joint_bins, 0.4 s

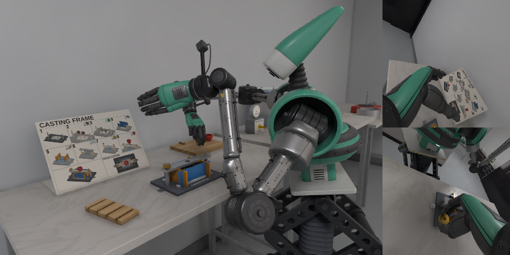R joints 103 48 -92 89 130 -90 -86, 459 -156 119, 0 -1 -100, -61 79 -1, 22, tips 15 26 124, 24 64 126, 6 64 125, -10 43 56, -22 42 50. L joints 38 41 18 142 48 -92 109, 466 253 374, 68 -70 -23, -69 -71 14, 96, tips 15 12 123, 21 -106 124, 4 -106 125, -13 -107 122, -28 -104 102. Torso joints 230. Base. Camera 127 1030 455, 29 -93 -21, -96 -29 -4

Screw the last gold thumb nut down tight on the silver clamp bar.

131 101 131 136 133 115 116 20 128 128 128 128 128 128 128 128 128 128 128 128 128 128 128 127 128 128 128 128 128 128 255 128 128 128 128 128 128 128 128 128 128 128 128 128 128 128 129 128 128 128
